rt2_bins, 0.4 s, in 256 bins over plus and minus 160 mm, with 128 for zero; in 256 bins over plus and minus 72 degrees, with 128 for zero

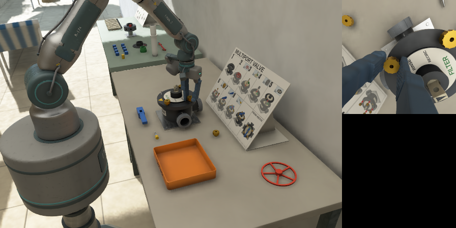R 543 170 127, 0 0 -100, -74 67 0, 25. Base. Camera 311 -936 749, 12 84 -53, 98 -17 -5

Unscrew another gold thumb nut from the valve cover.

0 126 119 128 128 128 217 255 128 128 128
